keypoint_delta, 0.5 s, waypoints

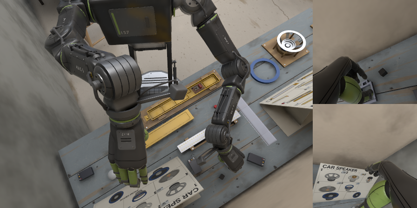R -75 489 65, 0 100 0, 0 0 -100, 96, tips 15 -12 123, 21 106 124, 4 106 125, -13 107 122, -28 104 102. L 213 885 76, 1 100 2, -72 -1 70, 15, tips 15 -26 124, 15 -68 125, 6 -43 74, -10 -40 66, -21 -39 59. Base. Camera 951, -8 93 37, 100 8 0

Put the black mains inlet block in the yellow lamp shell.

R500500500500500501500500501t500500500 L506507478498501496503500502t500500500i500500500m500500500r500500500l500500500 B500500500
